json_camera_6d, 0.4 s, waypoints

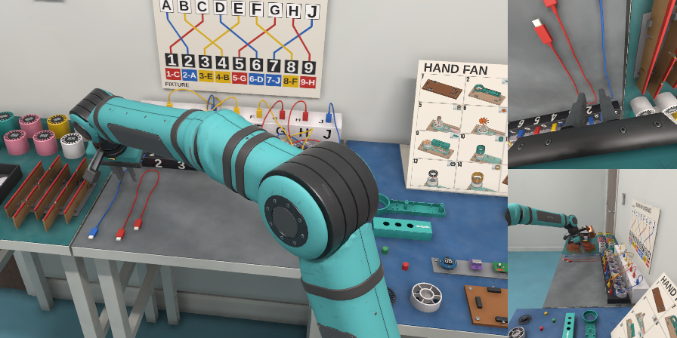R -287 13 1234, 6 52 85, -99 -8 11, 24. Base. Camera 1607, 0 -81 -59
{"arm": {"position": [-0.287, 0.013, 1.234], "rotation": [-0.129, 0.852, -0.507, -0.990, -0.082, 0.114], "gripper": 0.024}, "base": [0.000, 0.000, 0.000]}

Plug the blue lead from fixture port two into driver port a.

{"arm": {"position": [-0.326, 0.053, 1.165], "rotation": [-0.138, 0.496, -0.857, -0.990, -0.082, 0.112], "gripper": 0.024}, "base": [0.000, 0.000, 0.000]}
